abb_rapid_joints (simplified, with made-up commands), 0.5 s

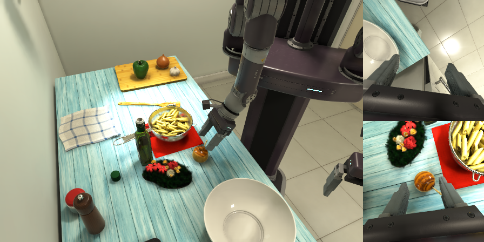R joints -20 8 85 95 -123 34 14, 298 -216 96, 33 -38 -86, -76 -65 0, 62. L joints 0 31 15 103 0 31 0, 449 188 230, 0 0 -100, 0 100 0, 94. Torso joints 786. Camera 879 -67 757, -66 -28 -69, -40 92 1
T_ROB_R: MoveAbsJ [-19.7,8.0,85.4,94.9,-122.8,34.1,13.8], v10, fine, tool0;
T_ROB_R: g_MoveTo 61.9;
T_ROB_L: MoveAbsJ [-0.1,31.2,14.9,103.4,-0.1,30.5,0.2], v10, fine, tool0;
T_ROB_L: g_MoveTo 94.0;
Set_torso [785.6];

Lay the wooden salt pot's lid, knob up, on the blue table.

T_ROB_R: MoveAbsJ [-14.8,17.7,84.1,88.8,-129.0,36.4,15.5], v80, fine, tool0;
T_ROB_R: g_MoveTo 27.9;
T_ROB_L: MoveAbsJ [-0.1,31.8,13.5,104.4,-0.1,30.4,0.2], v20, fine, tool0;
